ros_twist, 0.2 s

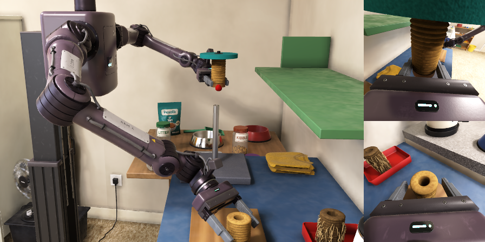R 555 -483 77, 63 -57 -53, -67 -74 -1, 90. L 516 206 318, 34 -92 -20, -94 -35 0, 57. Base. Camera 468 -1263 556, -7 96 -26, 100 7 0

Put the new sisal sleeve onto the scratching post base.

right_twist: {linear: {x: 0.000, y: 0.000, z: 0.000}, angular: {x: 0.00, y: 0.00, z: 0.00}}
right_gripper: {position: 0.050}
left_twist: {linear: {x: 0.000, y: 0.000, z: 0.000}, angular: {x: 0.00, y: 0.00, z: 0.00}}
left_gripper: {position: 0.047}
cmd_vel: {linear: {x: 0.000, y: 0.000}, angular: {z: 0.00}}
